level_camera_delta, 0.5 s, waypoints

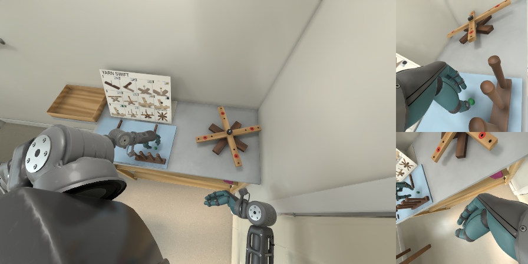R 41 706 49, -94 33 -12, 22 80 55, 10, tips 15 34 125, 21 59 125, 4 59 125, -12 60 122. L -253 808 348, 0 100 -1, -80 0 -61, 28, tips 15 -25 125, 23 -68 125, 6 -68 125, -10 -40 67. Base. Head 61 62. Camera 878, 0 88 47, 100 0 0

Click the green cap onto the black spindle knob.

R500500500t500500499i500500500m500500500r500500500 L499518501500500500497t500496499i500500500m500501500r500500500 E500500
